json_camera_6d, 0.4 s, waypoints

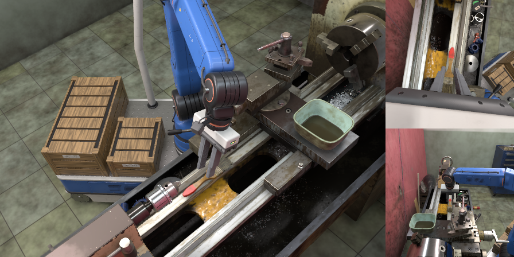R 38 114 1094, -15 76 63, -64 -56 53, 28. Camera 1187, -9 -64 -76
{"arm": {"position": [0.038, 0.114, 1.094], "rotation": [-0.758, 0.321, -0.568, -0.636, -0.559, 0.532], "gripper": 0.028}}

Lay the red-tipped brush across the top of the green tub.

{"arm": {"position": [0.032, 0.146, 1.120], "rotation": [-0.757, 0.312, -0.575, -0.636, -0.557, 0.534], "gripper": 0.028}}
